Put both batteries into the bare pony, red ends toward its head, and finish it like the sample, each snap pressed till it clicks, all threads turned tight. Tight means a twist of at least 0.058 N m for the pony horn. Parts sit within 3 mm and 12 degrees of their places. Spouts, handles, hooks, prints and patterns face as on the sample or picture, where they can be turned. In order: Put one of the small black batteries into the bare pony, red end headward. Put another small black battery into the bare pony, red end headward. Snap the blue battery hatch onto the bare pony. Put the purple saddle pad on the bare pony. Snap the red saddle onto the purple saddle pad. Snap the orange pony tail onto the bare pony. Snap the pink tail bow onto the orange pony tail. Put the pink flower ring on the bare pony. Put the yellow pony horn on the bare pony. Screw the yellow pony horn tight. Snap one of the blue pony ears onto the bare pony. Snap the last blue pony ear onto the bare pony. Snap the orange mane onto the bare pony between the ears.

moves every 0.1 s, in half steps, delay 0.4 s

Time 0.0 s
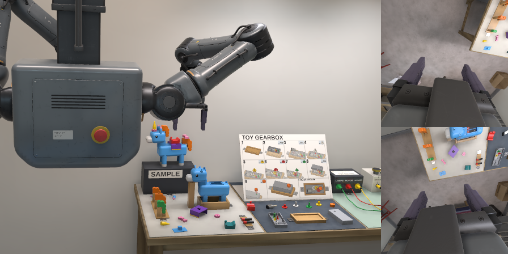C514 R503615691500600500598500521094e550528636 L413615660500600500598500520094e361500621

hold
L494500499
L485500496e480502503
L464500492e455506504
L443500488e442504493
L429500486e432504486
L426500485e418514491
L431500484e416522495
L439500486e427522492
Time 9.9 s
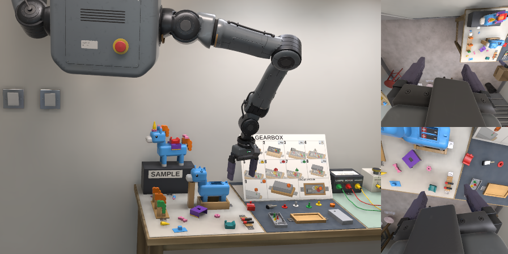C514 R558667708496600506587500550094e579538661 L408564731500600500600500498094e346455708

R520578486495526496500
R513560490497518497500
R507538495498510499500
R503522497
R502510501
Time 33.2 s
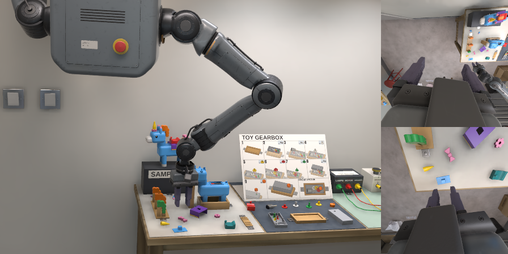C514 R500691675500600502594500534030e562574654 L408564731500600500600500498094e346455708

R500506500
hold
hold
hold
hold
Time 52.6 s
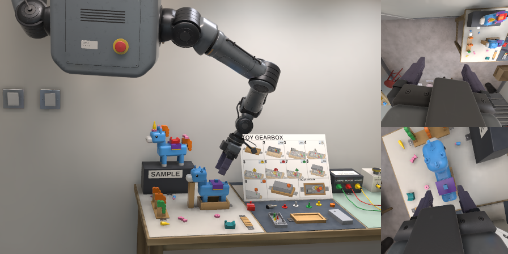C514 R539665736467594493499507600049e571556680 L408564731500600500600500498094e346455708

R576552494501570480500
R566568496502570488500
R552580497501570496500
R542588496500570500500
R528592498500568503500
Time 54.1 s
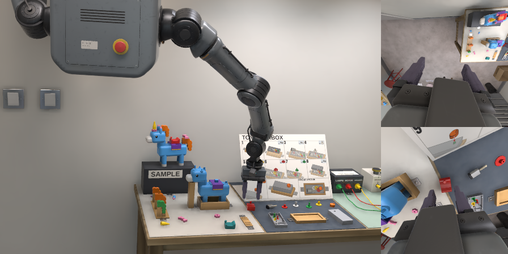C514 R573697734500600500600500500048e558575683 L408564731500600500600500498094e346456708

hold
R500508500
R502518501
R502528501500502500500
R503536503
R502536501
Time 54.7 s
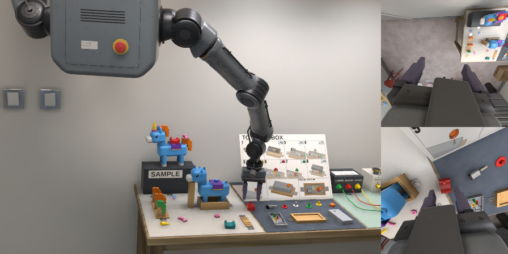C514 R573698734500600500600500500048e557575684 L408564731500600500600500498094e346456708

R499528502
R502518501
R501510498
R500504500
hold
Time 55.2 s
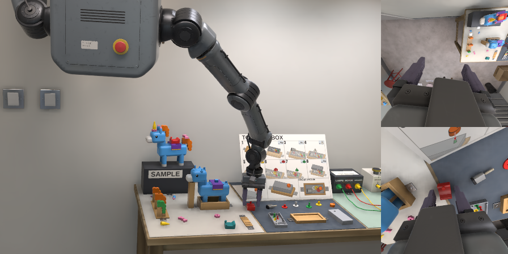C514 R573706734499600500600501499048e547581692 L408564731500600500600500498094e346456708

hold
R501500498500500500460
R501500498500500500460
R500500500500500500460
R500500500500500500460
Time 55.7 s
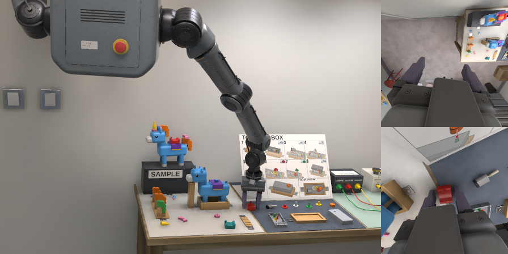C514 R573708734500600500600500499048e544582694 L408564731500600500600500498094e346456708

R500500500500500500490
R500500500500500500490
R500500500500500500490
hold
hold
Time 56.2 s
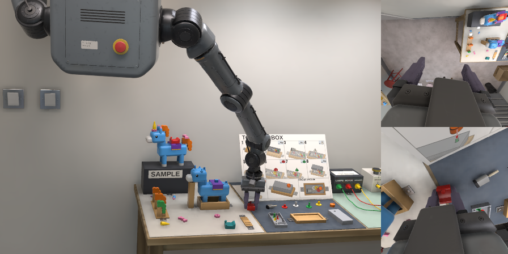C514 R573708734500600500600500499032e544582694 L408564731500600500600500498094e346456708

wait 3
R500486500
R500470500
R501446498500490500500
R493430502500476500500
R483424501500454500500
R469426503500434500500
R456432502499422502500
R449440501499418502500e532450496
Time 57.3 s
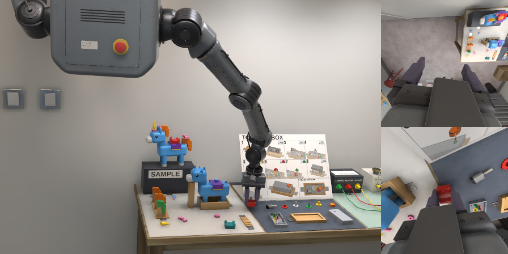C514 R573699734500600500600500505032e557575683 L408564731500600500600500498094e346456708

R441448505500418503500
R435456503500420500500
R429462503500418500500
R426468503500418500500
R425478505499420502500
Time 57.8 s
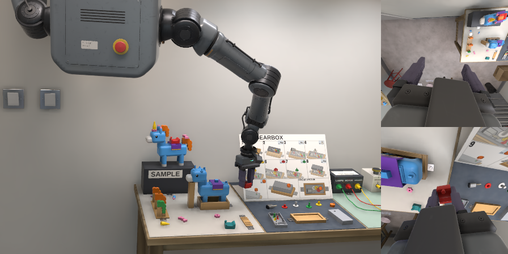C514 R562680735501600500575500566032e568561679 L408564731500600500600500498094e346455708

R425488505499422502500
R439502504500436500500
R456516502500452500500
R475518502500474500500
R492514501500492500500
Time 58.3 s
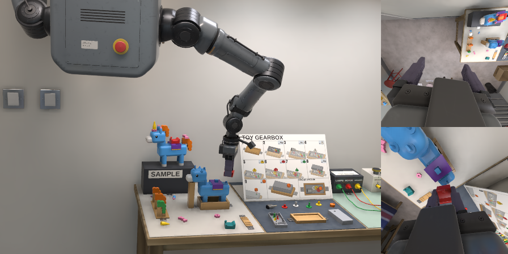C514 R543672736500600500508500600032e569559682 L408564731500600500600500498094e346455708

R501510498
R501508498
R500504500
R500502500
hold
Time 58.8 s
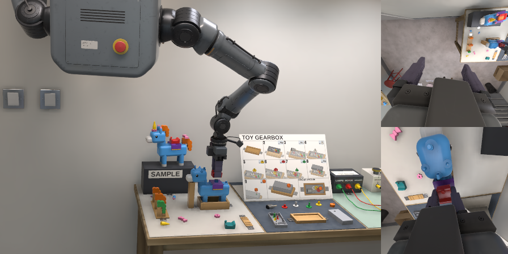C514 R535675736500600500478500598032e566562684 L408564731500600500600500498094e346455708

R500502500500498500500
hold
hold
hold
R502504501
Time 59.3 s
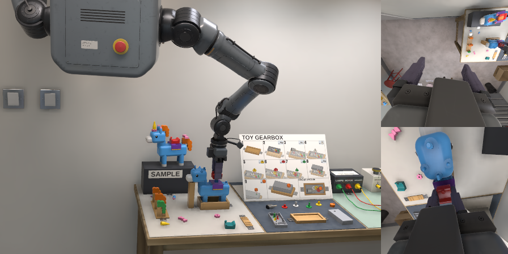C514 R535676736500600500477500597032e566563685 L408564731500600500600500498094e346455708

R502508501
R502508501
R500508500
R500508500
R500510500
R500508500
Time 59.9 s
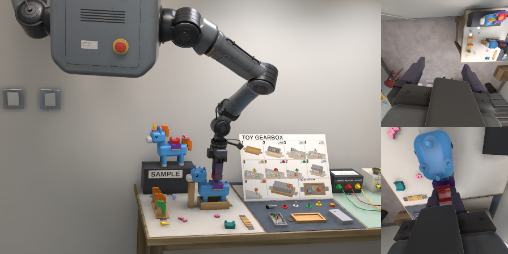C514 R535678736500600500477500597032e565563685 L408564731500600500600500498094e346455708

R500508500
hold
hold
hold
R500504497
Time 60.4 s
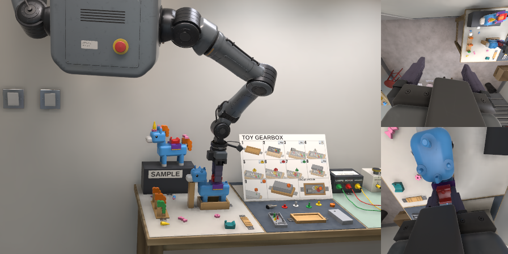C514 R535680736500600500477500597032e564564685 L408564731500600500600500498094e346455708

R498510496
R496514492
R496522486498502499500
R496526483
R496530481
R496528481497500497500
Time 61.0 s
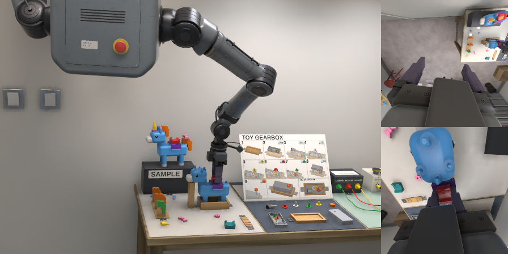C514 R535680736500600500477500597032e564565685 L408564731500600500600500498094e346455708

R494526482
R496516489497500500500
R500506497499498502500
R500500500499498502500
R502496501
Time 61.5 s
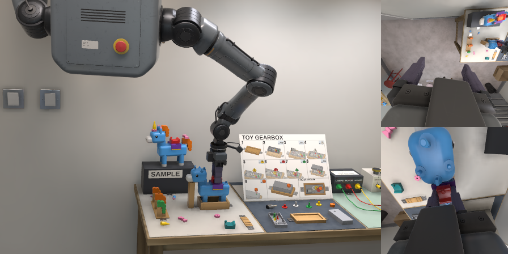C514 R535680736501600501478500598032e564565685 L409564731500600500600500498094e346455708

R500494503
hold
hold
hold
R500498500
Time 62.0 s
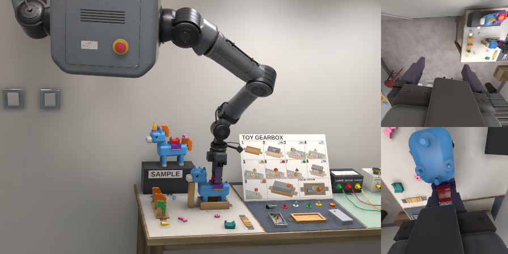C514 R535680736500600500477500597032e564565685 L408564731500600500600500498094e346456708

hold
hold
R500502500
R500504500502500501511
R500504500
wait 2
R500498500
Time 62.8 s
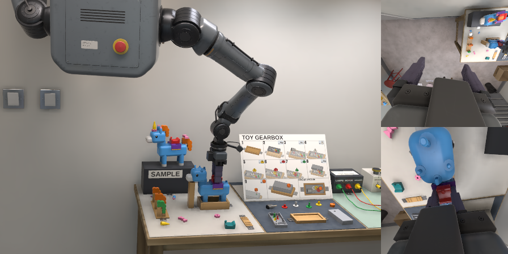C514 R535680736500600500477500597032e564565685 L408564731500600500600500498094e346455708

R500486500
R500470500500500500487
R500442500
R496416499
R485398496
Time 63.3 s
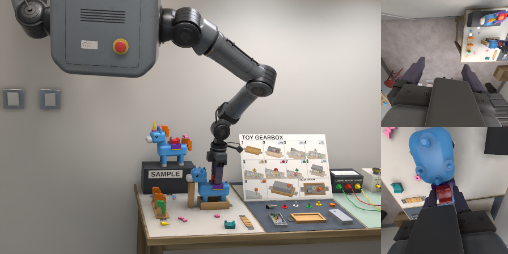C514 R535680736500600500477500597043e565564685 L408564731500600500600500498094e346455708

R467394490
R442418482e508474509
R421450475497502500500
R398492469
R385528466
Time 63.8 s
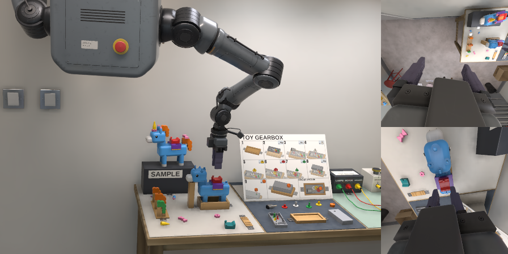C514 R532659735500600501477499597030e571554682 L408564731500600500600500498094e346455708

R385552463
R391564468500502500500
R397574470
R402578470
R415576473500502500500
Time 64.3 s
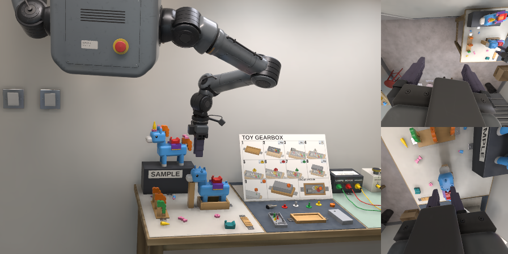C514 R504656727500600500478500598030e563564689 L408564731500600500600500498094e346455708

R429570479
R448562485
R467552490
R485536496
R496522499
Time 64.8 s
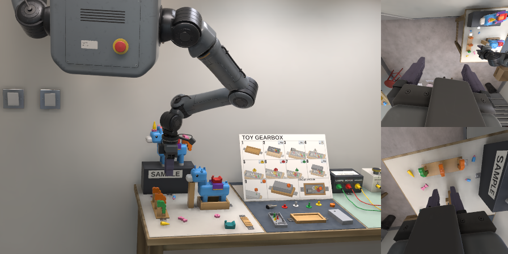C514 R480676720500600500480500598030e545582693 L408564731500600500600500498094e346455708

R502510501
R500504500
hold
hold
hold
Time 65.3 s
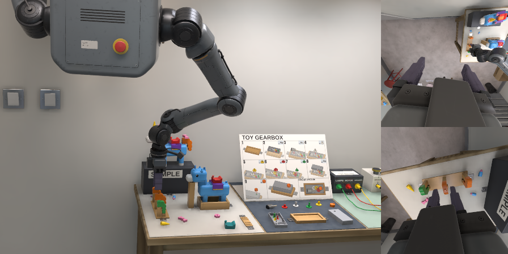C514 R475685718500600500480500598030e540586692 L408564731500600500600500498094e346455708

R500508500
R500518500
R500528500
R500536500
R500534500
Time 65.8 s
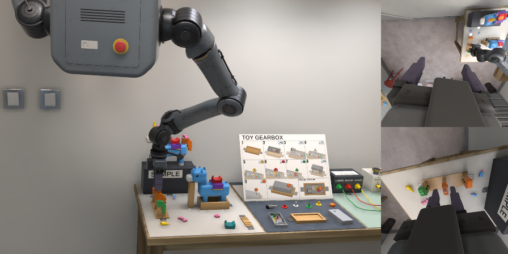C514 R475687718500600500480500598030e540586692 L408564731500600500600500498094e346455708

R501526498
R501518498
R500512500
hold
hold
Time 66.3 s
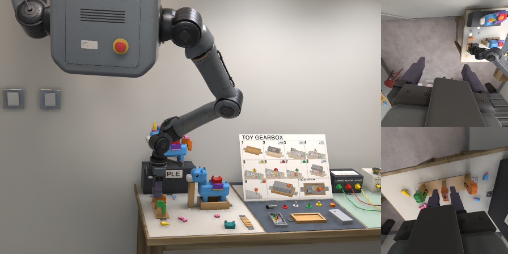C514 R475695718500600500480500598030e537588692 L408564731500600500600500498094e346455708

R500500500500500500471
hold
hold
hold
hold
hold
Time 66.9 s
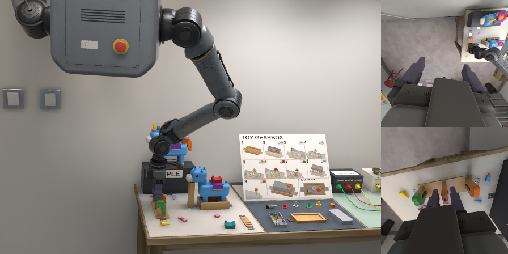C514 R475696718500600500480500598024e537588692 L408564731500600500600500498094e346455708

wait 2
R500486500
R503468500
R508440496e530478505
R521416491
R550406484500498500500
